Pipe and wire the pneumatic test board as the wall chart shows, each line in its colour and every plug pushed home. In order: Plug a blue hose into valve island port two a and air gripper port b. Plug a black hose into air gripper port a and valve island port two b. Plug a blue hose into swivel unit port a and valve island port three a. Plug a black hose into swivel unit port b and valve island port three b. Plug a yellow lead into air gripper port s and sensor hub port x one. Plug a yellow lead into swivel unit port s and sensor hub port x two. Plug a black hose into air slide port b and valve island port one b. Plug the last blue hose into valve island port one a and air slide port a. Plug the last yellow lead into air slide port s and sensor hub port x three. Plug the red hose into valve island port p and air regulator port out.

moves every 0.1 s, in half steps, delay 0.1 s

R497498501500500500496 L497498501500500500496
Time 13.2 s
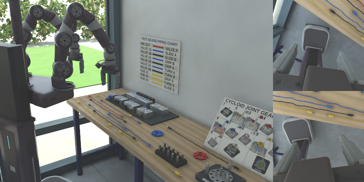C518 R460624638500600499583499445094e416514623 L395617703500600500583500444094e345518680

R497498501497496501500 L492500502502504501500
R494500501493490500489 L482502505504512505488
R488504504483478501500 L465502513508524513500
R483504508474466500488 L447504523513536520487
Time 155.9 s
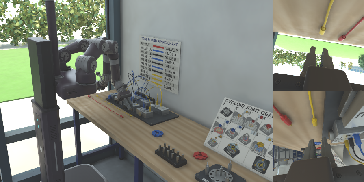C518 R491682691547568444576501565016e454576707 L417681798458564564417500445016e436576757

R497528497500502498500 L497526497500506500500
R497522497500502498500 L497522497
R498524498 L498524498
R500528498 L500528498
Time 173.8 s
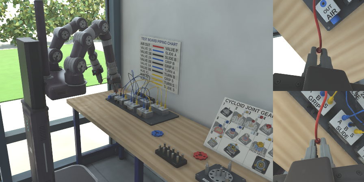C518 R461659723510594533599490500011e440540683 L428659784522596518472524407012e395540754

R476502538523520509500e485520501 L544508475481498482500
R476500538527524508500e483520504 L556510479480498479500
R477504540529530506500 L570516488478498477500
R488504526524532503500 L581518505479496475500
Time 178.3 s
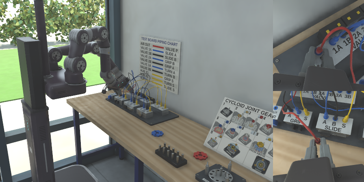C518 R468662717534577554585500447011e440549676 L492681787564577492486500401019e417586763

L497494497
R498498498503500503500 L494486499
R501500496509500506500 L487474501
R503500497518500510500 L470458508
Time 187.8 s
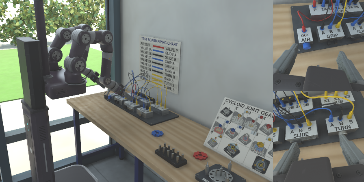C518 R483663698560568542558499419094e448555673 L436659760571568519526501403092e402552755

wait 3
L498500500
hold
L498498500
hold
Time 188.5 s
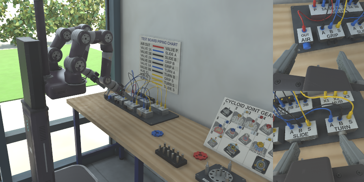C518 R483663698560568542558499418094e448555673 L436660761571568519526501403092e402553755

hold
hold
hold
hold
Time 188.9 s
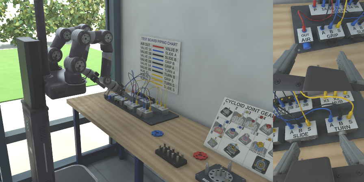C518 R483663698560568542558499418094e448555673 L436660761571568519526501403092e402552755

hold
hold
hold
hold
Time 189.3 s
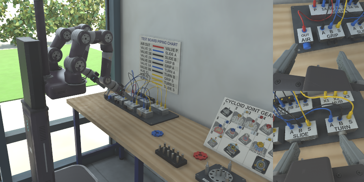C518 R483663698560568542558499418094e448555673 L436660761571568519526501403092e402552755

done
